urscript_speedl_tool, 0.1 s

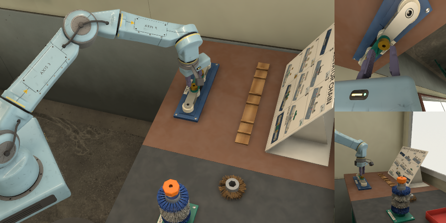R -17 968 972, 0 100 0, -84 0 -55, 34. Base. Camera 1056, -8 75 66, 99 10 0

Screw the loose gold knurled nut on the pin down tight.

speedl(in_tool([0.029, 0.001, 0.003, 0.00, 0.00, -1.85]), a=5)
rq_move(133)
set_base([0.000, 0.000, 0.00])
